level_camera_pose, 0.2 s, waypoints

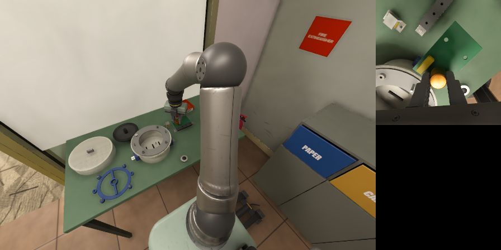R -62 553 550, 0 100 -1, 97 0 -23, 24. Base. Camera 723, 0 73 68, 100 0 0
R485638387500600499597500477024 B500500500

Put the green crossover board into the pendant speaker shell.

R484638387500600499597499477000 B500549500
